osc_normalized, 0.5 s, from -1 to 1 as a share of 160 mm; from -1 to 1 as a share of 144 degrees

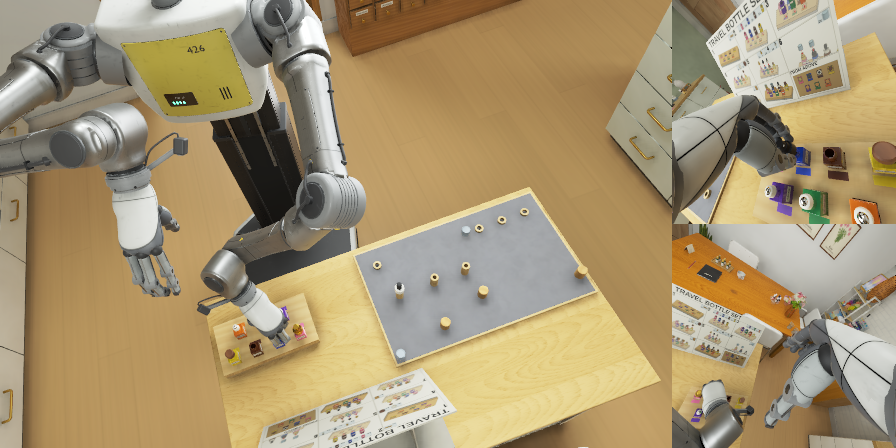R 562 10 548, 0 0 -100, 100 0 0, 104, tips 9 -10 133, 25 112 135, 7 113 135, -11 113 131. L 570 76 102, 0 0 -100, -68 -73 0, 16, tips 16 -32 135, 26 -65 135, 7 -65 135, -11 -47 60. Base. Camera 951 365 1253, -51 -9 -86, 5 99 -13

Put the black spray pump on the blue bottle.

[0.000, 0.000, 0.000, 0.000, 0.000, 0.000, -1.00, 0.000, 0.000, 0.000, 0.000, 0.000, 0.000, 0.000, 0.000, 0.000, 0.000, 0.000, 0.000, -0.002, -0.004, -0.072, 0.000, 0.000, 0.000, 0.97, 0.000, 0.000, 0.000, 0.000, 0.000, 0.000, 0.000, 0.000, 0.000, 0.000, 0.000, 0.000, 0.000, 0.000, 0.000]
